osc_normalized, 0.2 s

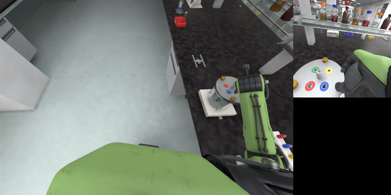R 484 -456 1089, 41 -6 -91, -13 -99 1, 20, tips 15 22 124, 16 71 125, 6 44 74, -10 40 66. Base. Camera 115 8 1589, 48 6 -87, 13 -99 0

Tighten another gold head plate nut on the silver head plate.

[0.045, 0.004, 0.013, -0.043, 0.070, 0.150, 0.57, 0.000, 0.000, 0.000, 0.000, 0.000, 0.000, 0.000, 0.000, 0.000, 0.000, 0.000, 0.000, 0.000, 0.000, 0.000]
